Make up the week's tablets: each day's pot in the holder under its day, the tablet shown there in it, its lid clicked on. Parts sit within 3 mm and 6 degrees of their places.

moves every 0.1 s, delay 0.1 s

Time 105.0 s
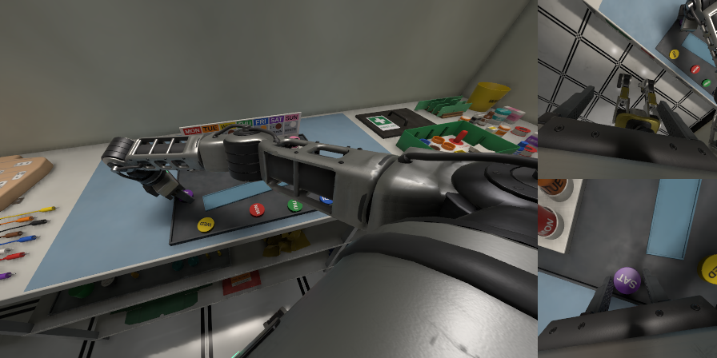C546 R435613343525594524570500428044e491551316 L429525262500600500581500558110e394484200 E463546

hold
hold
R502494502500499500500
R506486505500497500500
R517480514500494500500e524497522
R528478521500490500500
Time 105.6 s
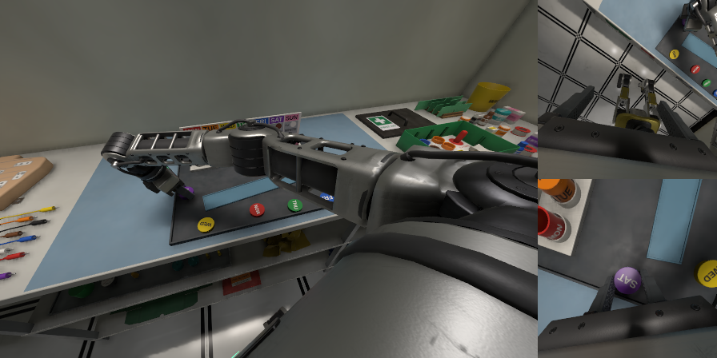C546 R437609344523594525572500431044e494550318 L429525262500600500581500558110e394484200 E463546

R535479528500487500500
R538482530500485500500
R539486531499485499500
R540488531499485499500
R540490531500484500500
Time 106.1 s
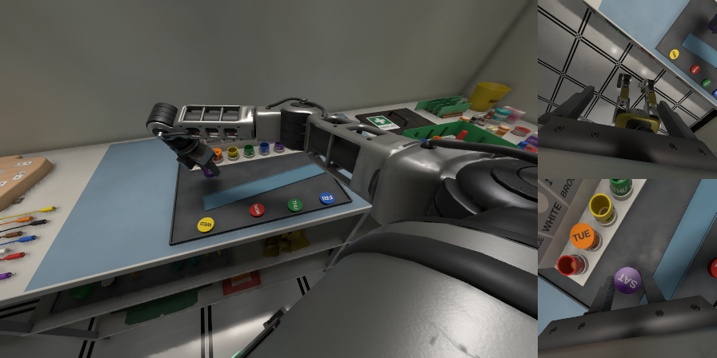C546 R459599361516594530589500454044e522546335 L429525262500600500581500558110e394484200 E463546

R540491531500484500500
R540492531500485500500
R539492532500485500500
R540493532500484499500
R540494531500484499500
